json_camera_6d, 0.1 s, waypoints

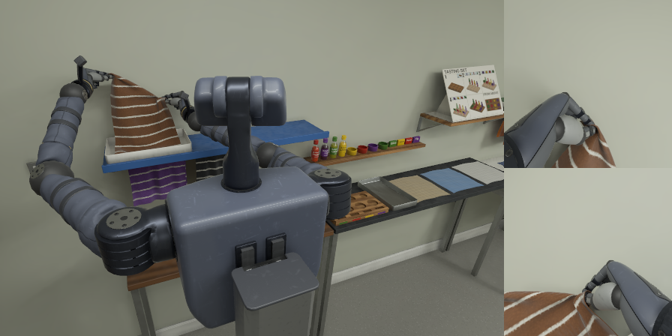R -357 -280 1255, -94 -10 33, 28 -76 59, 0, tips 14 41 126, 16 53 126, 6 45 63, -10 43 56, -22 42 51. L -529 -338 1135, 49 -26 83, 81 50 -32, 0, tips 14 -41 125, 17 -52 126, 6 -45 63, -11 -43 56, -22 -42 51. Base. Camera 1816, -1 -89 -45
{"right": {"position": [-0.357, -0.280, 1.255], "rotation": [-0.194, -0.643, -0.741, 0.284, -0.759, 0.586], "gripper": 0.000, "thumb": [0.014, 0.041, 0.126], "index": [0.016, 0.053, 0.126], "middle": [0.006, 0.045, 0.063], "ring": [-0.010, 0.043, 0.056], "little": [-0.022, 0.042, 0.051]}, "left": {"position": [-0.529, -0.338, 1.135], "rotation": [0.330, -0.826, -0.457, 0.806, 0.499, -0.320], "gripper": 0.000, "thumb": [0.014, -0.041, 0.125], "index": [0.017, -0.052, 0.126], "middle": [0.006, -0.045, 0.063], "ring": [-0.011, -0.043, 0.056], "little": [-0.022, -0.042, 0.051]}, "base": [0.000, 0.000, 0.000]}

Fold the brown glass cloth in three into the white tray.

{"right": {"position": [-0.361, -0.264, 1.280], "rotation": [-0.199, -0.649, -0.734, 0.277, -0.756, 0.594], "gripper": 0.000, "thumb": [0.016, 0.052, 0.122], "index": [0.018, 0.042, 0.122], "middle": [0.007, 0.045, 0.063], "ring": [-0.010, 0.043, 0.056], "little": [-0.021, 0.040, 0.052]}, "left": {"position": [-0.534, -0.322, 1.159], "rotation": [0.326, -0.831, -0.451, 0.811, 0.491, -0.318], "gripper": 0.000, "thumb": [0.016, -0.051, 0.122], "index": [0.018, -0.041, 0.122], "middle": [0.006, -0.045, 0.063], "ring": [-0.011, -0.043, 0.056], "little": [-0.021, -0.041, 0.051]}, "base": [0.000, 0.000, -0.001]}
